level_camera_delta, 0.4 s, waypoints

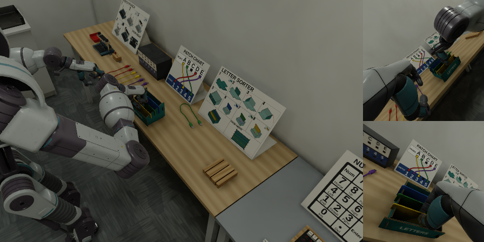R -219 971 1103, 19 98 5, 89 -19 41, 0, tips 22 44 152, 26 64 155, 9 56 79. L -469 890 1198, 30 95 7, -92 31 -23, 16, tips 24 -32 133, 25 -84 135, 9 -54 93. Base. Camera 1052, 0 70 71, 100 0 0

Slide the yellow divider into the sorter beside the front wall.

R500500500500500500503t502490501i500501500m500500500 L500500500500500500501t500500501i500500500m500500500 B500500500
